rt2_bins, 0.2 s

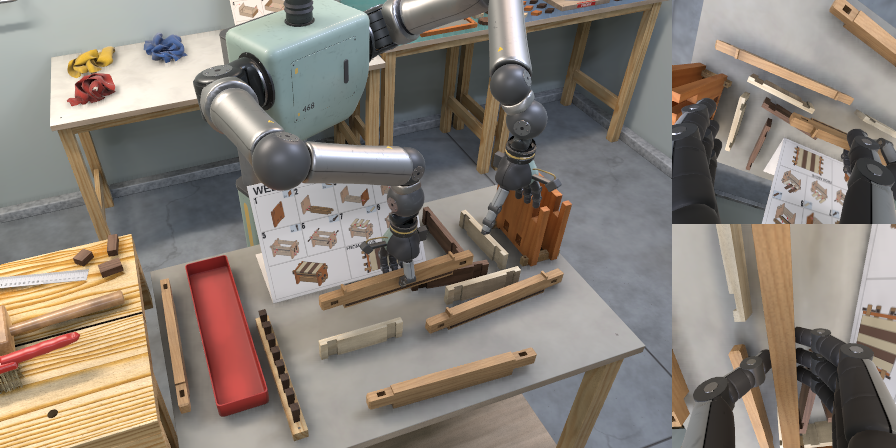R 463 -79 981, -3 1 -100, -94 35 3, 16, tips 0 -18 144, 23 16 146, 0 16 146, -23 16 146. L 592 122 1133, 0 0 -100, 0 -100 0, 126, tips 0 76 145, 23 -74 147, 0 -74 147, -23 -74 147. Base. Camera 1126 -832 1995, -58 49 -65, 67 74 -3

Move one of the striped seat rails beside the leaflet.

0 89 134 119 127 128 124 253 128 128 128 128 128 128 128 128 128 128 128 128 128 128 128 128 128 128 0 128 128 128 128 128 128 128 128 128 128 128 128 128 128 128
